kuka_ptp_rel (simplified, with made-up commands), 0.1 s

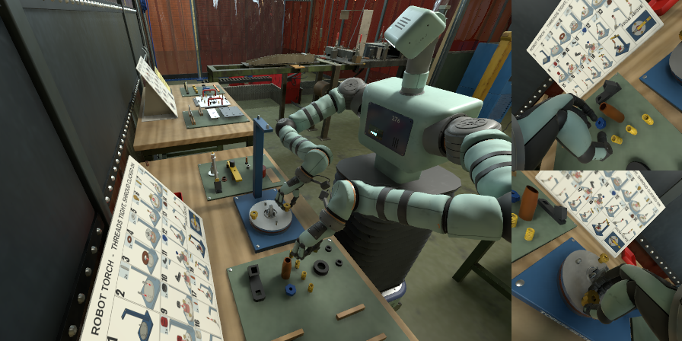R joints 68 25 -69 108 70 -125 139, 460 3 59, -1 0 -100, 99 -15 -1, 16, tips 12 25 104, 21 54 105, 5 54 105. L joints 82 70 -88 119 63 -79 117, 514 227 85, 0 0 -100, -98 -19 0, 12, tips 14 -22 90, 14 -56 91, 5 -37 62. Torso joints 210. Base. Camera 781 569 624, -28 -79 -55, -95 32 1

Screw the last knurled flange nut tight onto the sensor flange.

R: PTP_REL {A1 -0.03, A2 0.22, A3 -0.02, A4 0.18, A5 -0.44, A6 0.77, A7 -1.02}
R: GRIP(1.5)
R: SET_thumb({thumb_x -2.0, thumb_y -9.9, thumb_z 5.0})
R: SET_index({index_x 0.8, index_y 5.0, index_z 2.0})
R: SET_middle({middle_x 0.2, middle_y 4.9, middle_z 2.5})
L: GRIP(12.3)
